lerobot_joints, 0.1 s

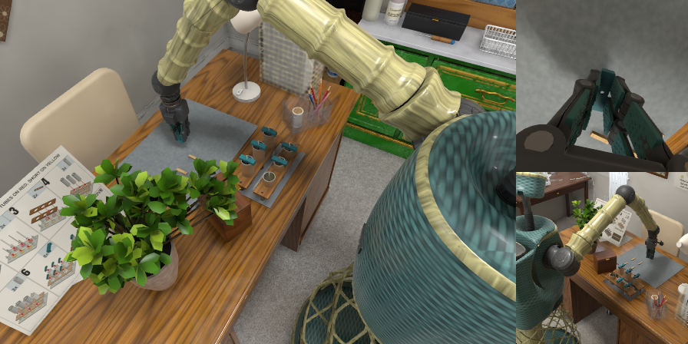R joints 121 6 -7 84 3 -37 74, 844 -348 76, 0 -1 -100, -100 -9 0, 15. Torso joints 646. Base. Camera 296 335 942, 21 -56 -80, -95 -32 -3
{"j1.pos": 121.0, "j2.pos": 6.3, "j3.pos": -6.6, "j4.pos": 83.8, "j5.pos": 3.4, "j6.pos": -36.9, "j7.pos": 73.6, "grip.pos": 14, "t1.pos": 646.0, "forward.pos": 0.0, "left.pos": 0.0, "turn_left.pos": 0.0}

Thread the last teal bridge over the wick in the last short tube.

{"j1.pos": 126.6, "j2.pos": 6.8, "j3.pos": -5.8, "j4.pos": 92.0, "j5.pos": 0.8, "j6.pos": -34.7, "j7.pos": 68.1, "grip.pos": 0, "t1.pos": 645.9, "forward.pos": 0.1, "left.pos": 0.0, "turn_left.pos": 0.0}
